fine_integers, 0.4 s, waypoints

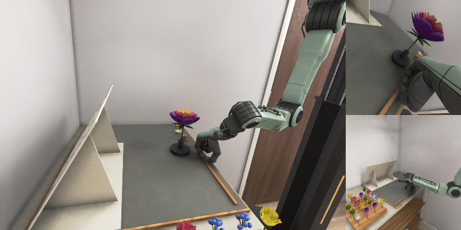R 489 224 21, -1 1 -100, 61 -80 -1, 0, tips 22 41 129, 25 66 131, 8 52 84, -13 49 74. Base. Camera 577 836 391, 9 -95 -31, -99 -13 9
48917,22404,2116,-29693,-10017,42,0,2233,4129,12889,2507,6615,13109,814,5244,8387,-1340,4879,7441,0,0,0

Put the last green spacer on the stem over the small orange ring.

48072,23060,6166,-29355,-11193,8,6,2294,4527,12709,2558,6316,12936,814,5243,8275,-1340,4978,7334,1,0,-1
